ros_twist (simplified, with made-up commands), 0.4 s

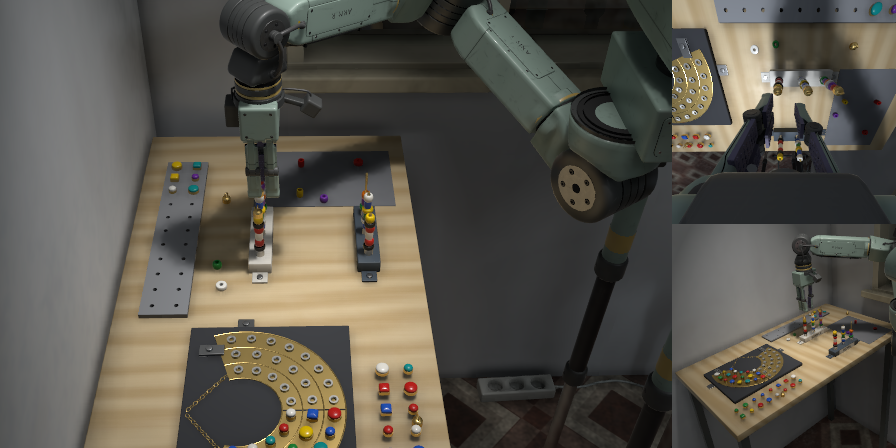R 710 -46 965, -1 -1 -100, -1 -100 1, 27. Camera 652 953 1731, -4 -76 -65, -100 3 2

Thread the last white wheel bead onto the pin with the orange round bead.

twist: {linear: {x: 0.134, y: 0.116, z: -0.127}, angular: {x: 0.00, y: 0.00, z: 0.00}}
gripper: {position: 0.027}
